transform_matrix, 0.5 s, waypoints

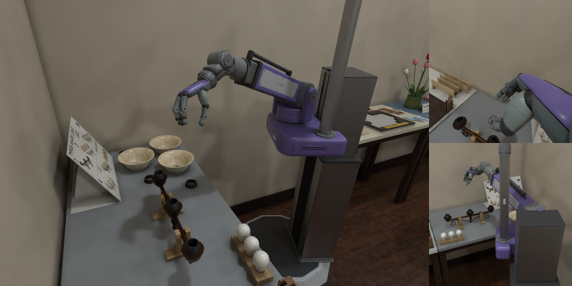R 495 452 438, -3 47 -88, 87 45 22, 40, tips 15 19 122, 21 75 123, 4 75 123, -12 76 120, -28 77 107. Base. Camera 447 1177 726, -2 -90 -44, -100 2 1
matrix: -0.496 0.868 -0.026 0.495 0.758 0.448 0.474 0.452 0.423 0.215 -0.880 0.438; gripper: 0.040; thumb: 0.015 0.019 0.122; index: 0.021 0.075 0.123; middle: 0.004 0.075 0.123; ring: -0.012 0.076 0.120; little: -0.028 0.077 0.107
base: 0.000 0.000 0.000

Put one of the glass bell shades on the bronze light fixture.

matrix: -0.608 0.793 0.035 0.595 0.756 0.564 0.332 0.289 0.243 0.228 -0.943 0.367; gripper: 0.041; thumb: 0.015 0.020 0.122; ring: -0.012 0.075 0.120
